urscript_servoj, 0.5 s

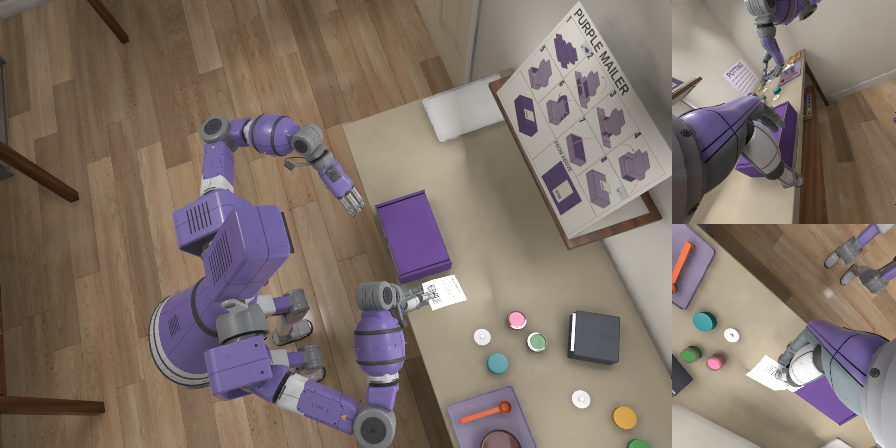R joints 112 44 -70 123 64 -95 -113, 545 -130 178, 90 8 -42, -42 -4 -91, 0, tips 15 41 124, 22 52 125, 5 53 125, -13 48 122. L joints 46 77 -6 125 110 -61 -36, 411 215 148, 8 -19 -98, -36 91 -21, 80, tips 15 1 124, 21 -94 125, 4 -94 125, -13 -94 121. Torso joints 334. Base. Camera 435 -418 1599, -4 37 -93, 95 -28 -15
servoj([1.9616, 0.7766, -1.2276, 2.1423, 1.1145, -1.6521, -1.9645]) # right
rq_move(255) # right
set_thumb([0.015, 0.041, 0.124]) # right
set_index([0.022, 0.052, 0.125]) # right
set_middle([0.005, 0.053, 0.125]) # right
set_ring([-0.013, 0.048, 0.122]) # right
servoj([0.8036, 1.3445, -0.1067, 2.1796, 1.9278, -1.0721, -0.6238]) # left
rq_move(43) # left
set_thumb([0.015, 0.001, 0.124]) # left
set_index([0.021, -0.094, 0.125]) # left
set_middle([0.004, -0.094, 0.125]) # left
set_ring([-0.013, -0.094, 0.121]) # left
set_torso([0.334])
set_base([0.000, 0.000, 0.0000])

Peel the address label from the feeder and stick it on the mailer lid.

servoj([1.9739, 0.6894, -1.2402, 2.0913, 1.1262, -1.6881, -1.9211]) # right
set_thumb([0.017, 0.054, 0.120]) # right
set_index([0.021, 0.044, 0.122]) # right
set_middle([0.005, 0.048, 0.123]) # right
set_ring([-0.013, 0.049, 0.122]) # right
servoj([1.0008, 1.1995, -0.2346, 2.1005, 1.8425, -1.2212, -0.5988]) # left
rq_move(82) # left
set_thumb([0.015, -0.008, 0.124]) # left
set_index([0.021, -0.084, 0.125]) # left
set_middle([0.004, -0.085, 0.125]) # left
set_ring([-0.013, -0.085, 0.121]) # left
